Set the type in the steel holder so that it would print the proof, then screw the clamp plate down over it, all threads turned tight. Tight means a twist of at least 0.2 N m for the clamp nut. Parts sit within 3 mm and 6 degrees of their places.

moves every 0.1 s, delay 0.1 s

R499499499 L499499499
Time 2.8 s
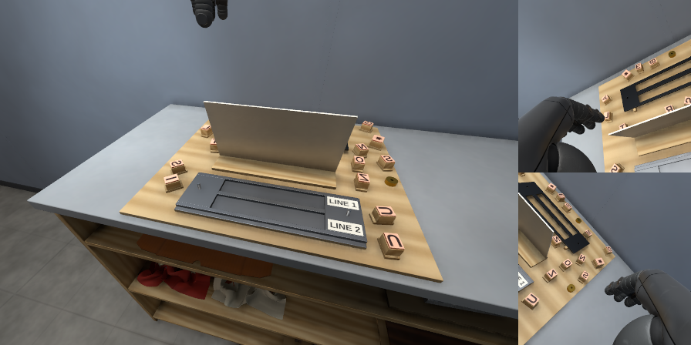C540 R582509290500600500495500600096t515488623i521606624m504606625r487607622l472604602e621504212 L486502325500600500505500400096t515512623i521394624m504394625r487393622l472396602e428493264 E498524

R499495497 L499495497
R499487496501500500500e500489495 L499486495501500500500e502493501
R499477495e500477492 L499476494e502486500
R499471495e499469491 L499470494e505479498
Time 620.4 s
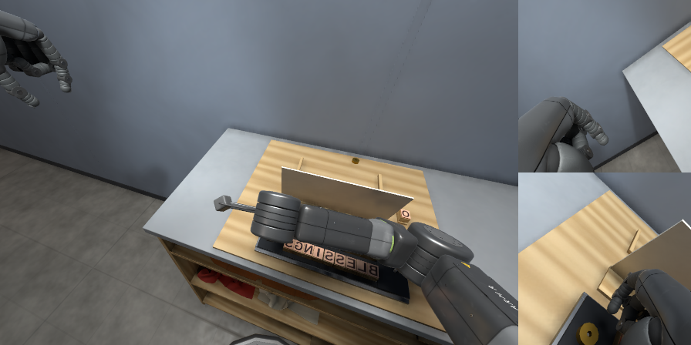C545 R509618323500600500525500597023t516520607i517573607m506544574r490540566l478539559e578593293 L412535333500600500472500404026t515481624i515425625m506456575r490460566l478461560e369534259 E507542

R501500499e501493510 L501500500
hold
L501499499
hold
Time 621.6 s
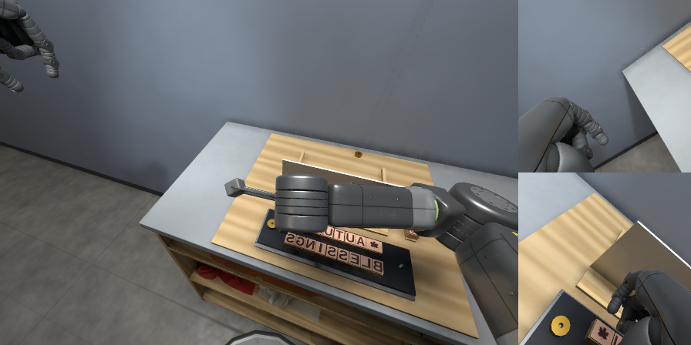C546 R518601317496600502527499596023t516521607i517573607m506544574r490540566l478539559e590570297 L411530332500600500472500404026t515481624i515425625m506456575r490460566l478461560e370531259 E507542

R534457495501502504500e538443486
R534455501501502504500e539442478
R534456509500503504500e537447472
R533458517501503504500e532463471
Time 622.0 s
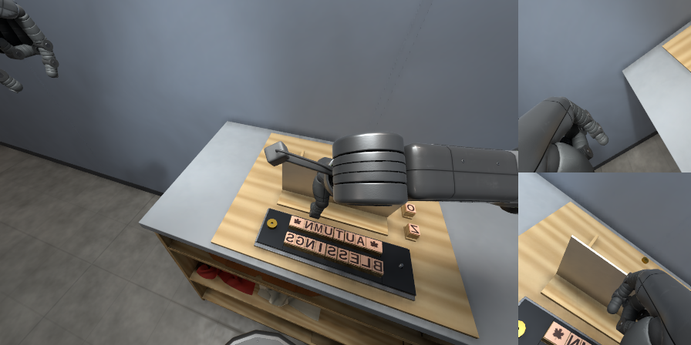C546 R529585317491600503530500595023t516521607i517573607m506544574r490540566l478539559e603552291 L411530332500600500472500404026t515481624i515425625m506456575r490460566l478461560e370531259 E507542

R532465527501502504500e524481475
R530474535501502504500
R528486541501502504500
R525498544502503503500
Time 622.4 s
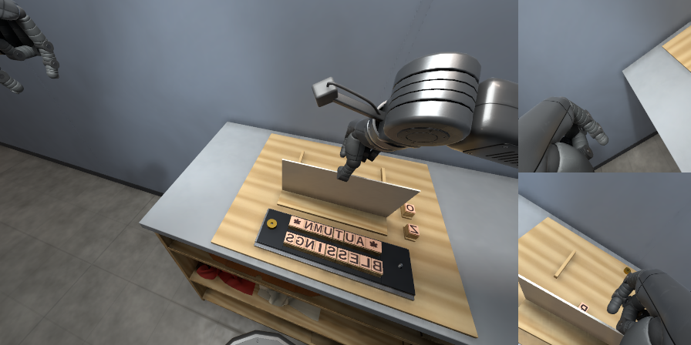C545 R541572329485599505533501594023t516521607i517573607m506544574r490540566l478539559e614543281 L411531332500600500472500404026t515481624i515425625m506456575r490460566l478461560e370531259 E507542

R523509545502503503500
R522517545502503504500
R522523544502503504500
R522527543503503504500
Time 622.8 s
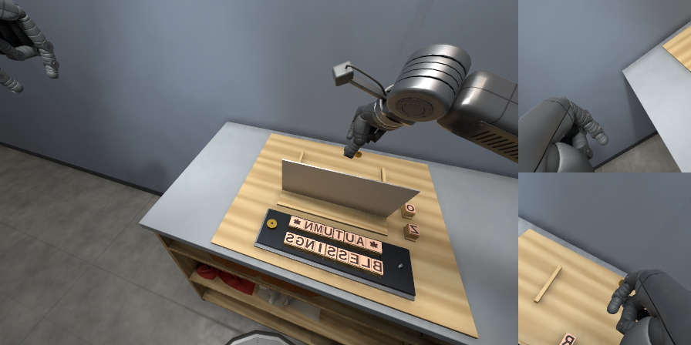C546 R550576348480598507537501593023t516521607i517573607m506544574r490540566l478539559e616548280 L411531332500600500472500404026t515481624i515425625m506456575r490460566l478461560e370531259 E507542

R521528541503502504500
R522528540503502504500
R523527539502503503500
R524526537502503503500
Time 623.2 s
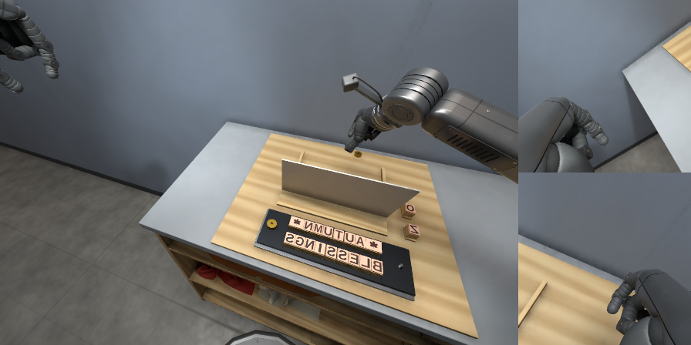C546 R559587365475596510540501592023t516521607i517573607m506544574r490540566l478539559e615555280 L411531332500600500472500404026t515481624i515425625m506456575r490460566l478461560e370531259 E507542

R525527536503503504500
R527527535503503504500
R528527532503503504500
R529527531503503504500
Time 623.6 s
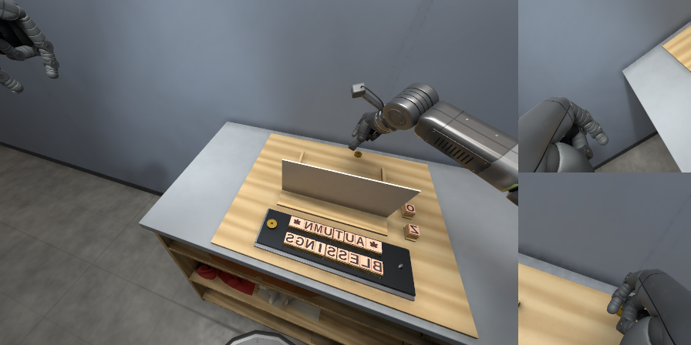C546 R569598380471595514543501590023t516521607i517573607m506544574r490540566l478539559e613561282 L411531332500600500472500404026t515481624i515425625m506456575r490460566l478461560e370531259 E507542

R531528528502503504500e491511506
R531529526502502503500e489510508
R531528521503502503500
R528527517503502503500
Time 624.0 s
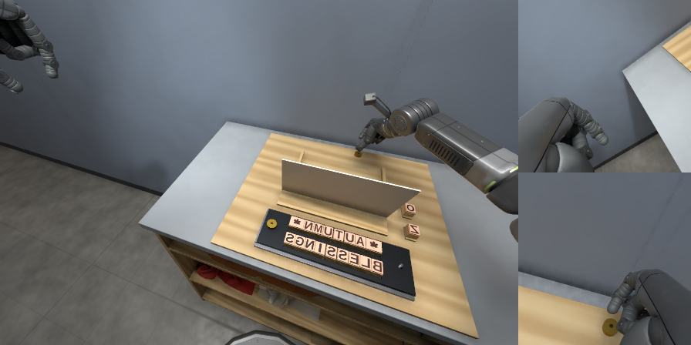C546 R583611393466592518546500589023t516521607i517573607m506544574r490540566l478539559e608567286 L411531332500600500472500404026t515481624i515425625m506456575r490460566l478461560e370531259 E507542

R522522512502502503500
R513517506501502502500
R506508502
R502502500
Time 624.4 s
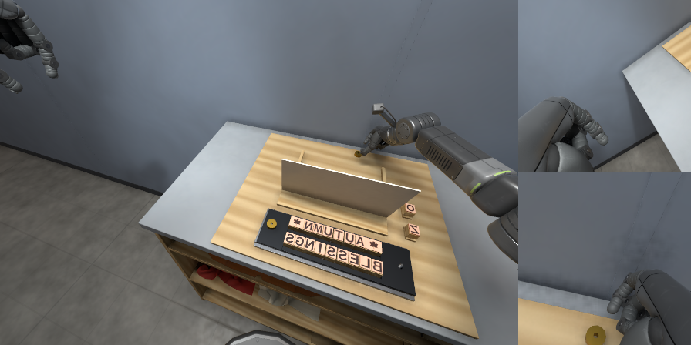C546 R590618397463591520549501587023t516521607i517573607m506544574r490540566l478539559e605570287 L411530332500600500472500404026t515481624i515425625m506456575r490460566l478461560e369531259 E507542

hold
R500499499
hold
R500503500
R498510503
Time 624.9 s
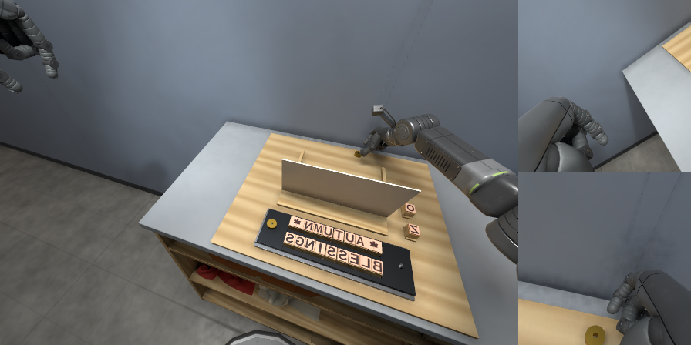C546 R590618397463591520549500587023t516521607i517573607m506544574r490540566l478539559e605571287 L411530332500600500472500404026t515481624i515425625m506456575r490460566l478461560e370531259 E507542

R497516505
R497518504
R499515502
R500512500
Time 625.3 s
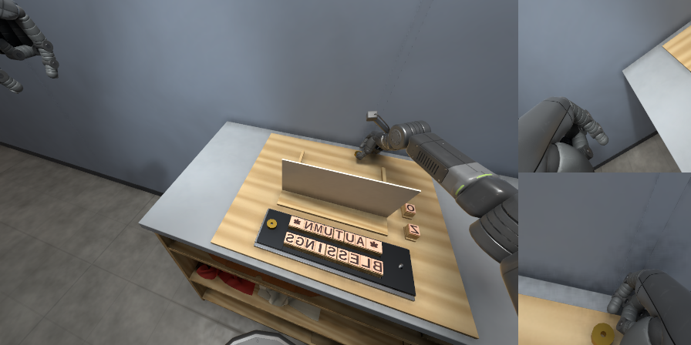C546 R589625399463591520549501587023t516521607i517573607m506544574r490540566l478539559e601573289 L411531332500600500472500404026t515481624i515425625m506456575r490460566l478461560e370531259 E507542

R501508499t500501500
R501505499t500503499i500497499m500500499
Rt500502500i500498500m500499500
R501501499t500501500i500499500
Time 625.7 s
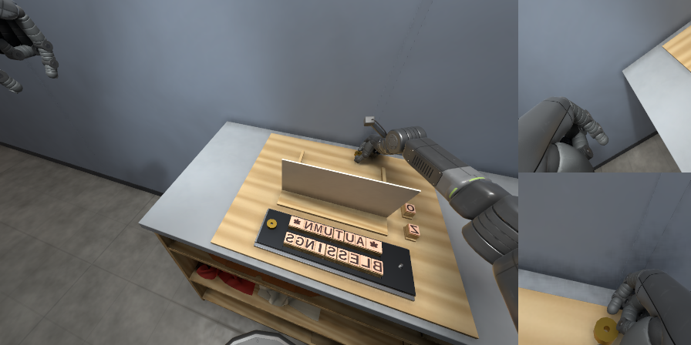C546 R589628399463591520549500587020t517522606i517571607m506544574r490540566l478539559e599575290 L411530332500600500472500404026t515481624i515425625m506456575r490460566l478461560e370531259 E507542

Rt500503500i500498500m500500499r500500499l501501499
Rt500505499i500496499m500500497r500500497l501501497
Rt500506499i501495499m500500497
Rt501506499i501495499m500500497r500500497l501500497
Rm500500497r500500497l500500498
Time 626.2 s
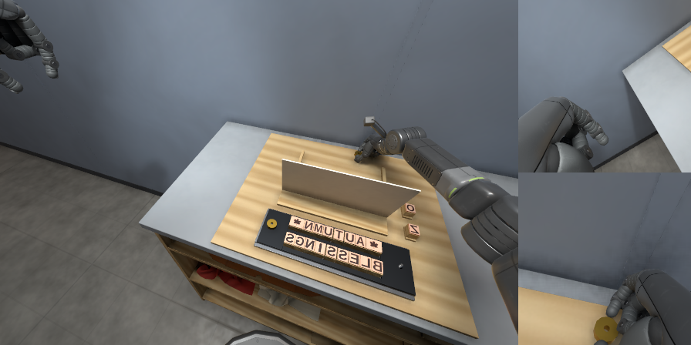C546 R589628399463591520549500587013t517527605i518567606m506543571r490540563l479540557e599575290 L411531332500600500472500404026t515481624i515425625m506456575r490460566l478461560e370531259 E507542

Rm500500497l500500498
Rt500501500i500499500m500500497r500500497l500500498
Rm500500497l500501498
Ri500498500m500501498r500501499
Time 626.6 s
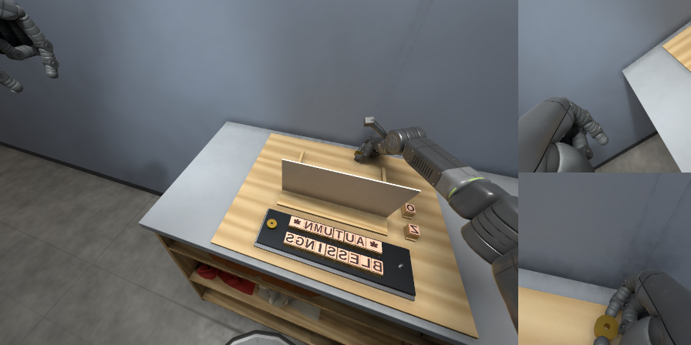C546 R589628399463591520549500587010t518529605i518566606m506543566r490540559l479540553e599575290 L411531332500600500472500404026t515481624i515425625m506456575r490460566l478461560e370531259 E507542

R500498499t499501500l500501500
R500497499
R501492499t499502500m500500501
R501483499t500502500i500497500
R501474495501499500500
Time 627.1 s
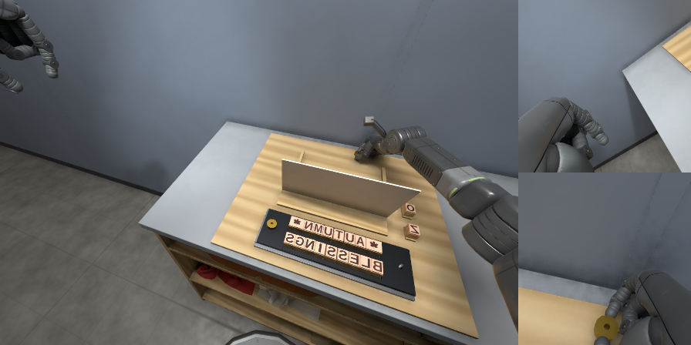C546 R589627399464591520549501587011t517529606i518566607m506544566r490541559l478541553e599575290 L411531332500600500472500404026t515481624i515425625m506456575r490460566l478461560e370531259 E507542

R501469487501497500500e521487489
R503472474500494500500e531488478
R506480458500490500500e540493466
R508486448500488501500t501504499i501496499m500500499e542498457
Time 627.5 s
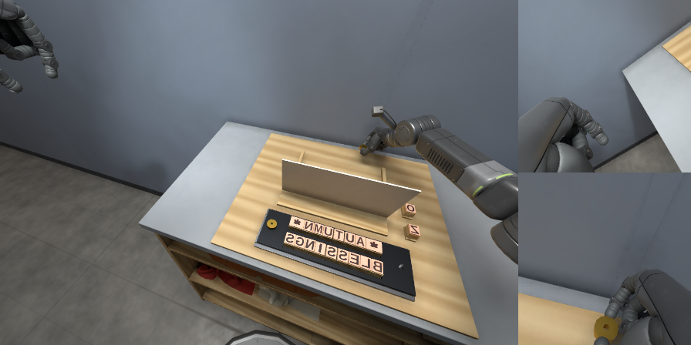C546 R589617394463591519545500589011t517529606i517565608m506544567r490541559l478541553e608571285 L411531332500600500472500404026t515481624i515425625m506456575r490460566l478461560e370531259 E507542

R510490443500488501500i501496498m500500498r499501499l500500499e540496453
R510492443499487501500t501505498i501495498r500501498
R511494443499487500500t500506498i501495497m500501498r500501498l500501498
R511495443500487500500i501494497m500501498r500501498
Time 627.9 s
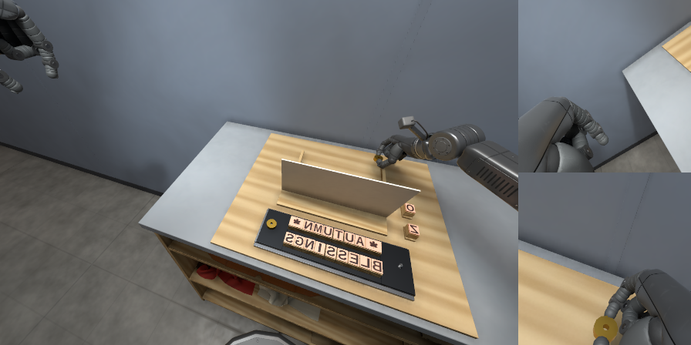C546 R592612372460591513530500595010t518529606i518565608m506544565r490542558l478541553e624569266 L411530332500600500472500404026t515481624i515425625m506456575r490460566l478461560e369531259 E507542

R511496443500487501500
R510498443499487501500
R509499443500487501500
R507500443500486500500
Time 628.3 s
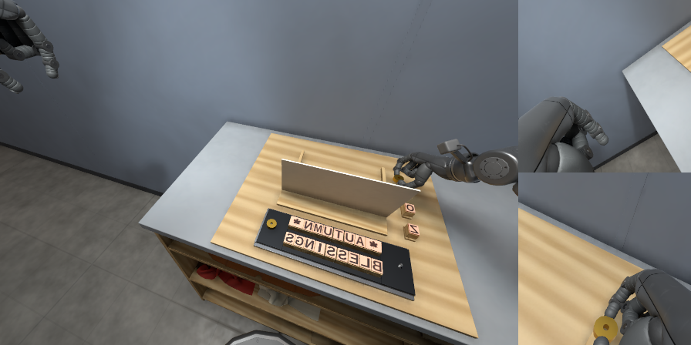C545 R597611349459591505513500599011t518529606i518565608m506545563r490543556l478542551e634566246 L411530332500600500472500404026t515481624i515425625m506456575r490460566l478461560e369531259 E507542

R504500443500486500500
R499501444499487501500
R494503444499487501500
R486503447500487500500
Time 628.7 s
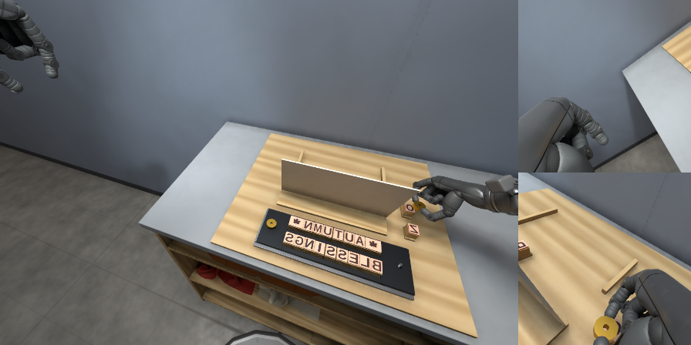C545 R599612326459591498495500600011t518530606i518565608m506545563r490543556l478542551e638558227 L411530332500600500472500404026t515481624i515425625m506456575r490460566l478461560e369531259 E507542

R477504450500487500500
R469504456500487501500
R463503464499487501500
R464502474499489500500
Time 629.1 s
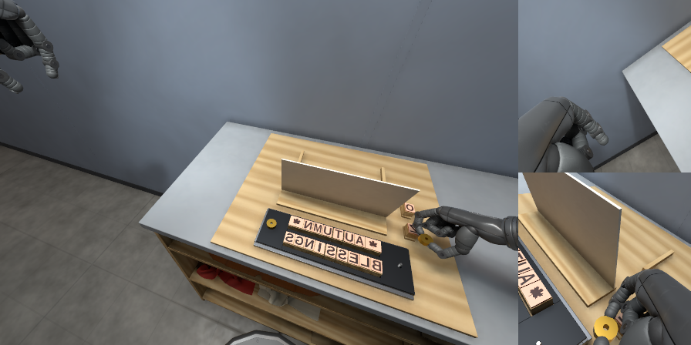C545 R590613305460591491477500597011t518530606i518565608m506545563r490543556l478542551e637550214 L411530332500600500472500404026t515481624i515425625m506456575r490460566l478461560e369531260 E507542

R470502484499492500500t500505498i500495498m500500499
R481501492500495500500t500503499i500497499
R491500497m500499502r500500501l501499501
Rm500499503r500499502l501499502
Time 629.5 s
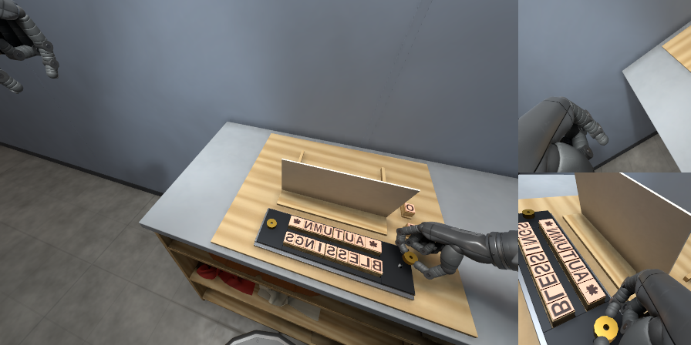C545 R578614296461591485465500594011t517530606i517565608m506545562r490543556l478542551e637549213 L411530332500600500472500404026t515481624i515425625m506456575r490460566l478461560e369531260 E507542

hold
Rm500500502
hold
hold
R500500502
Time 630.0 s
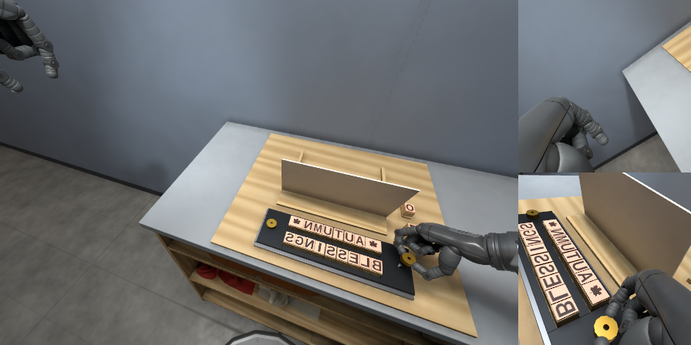C545 R578614296461591485464500593010t517529606i517565608m506544566r490542559l479541553e637549213 L411530332500600500472500404026t515481624i515425625m506456575r490460566l478461560e369531260 E507542

hold
hold
R500500501
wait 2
R500502501
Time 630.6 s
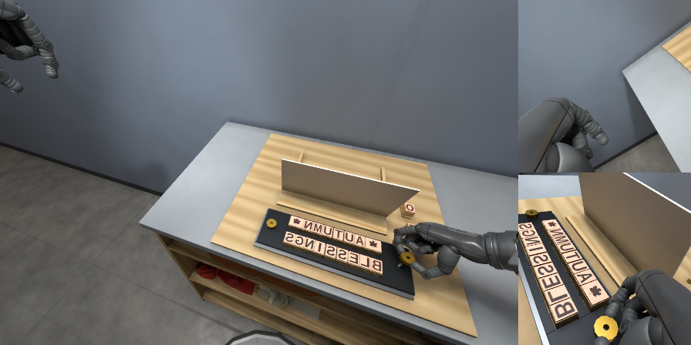C545 R578614296461591485464500593010t517529606i517565608m506544566r490542559l479541553e637550214 L411530332500600500472500404026t515481624i515425625m506456575r490460566l478461560e369531260 E507542

R500505501
R500508500
R500510500
R500509500
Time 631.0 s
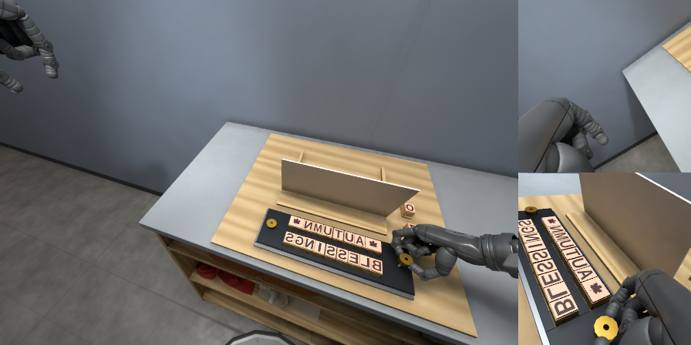C545 R577617296461591485464500593010t517529606i517565608m506544566r490542559l479541553e637550214 L411530332500600500472500404026t515481624i515425625m506456575r490460566l478461560e369531260 E507542

R500508501
R500506501
R500504500
R501503500
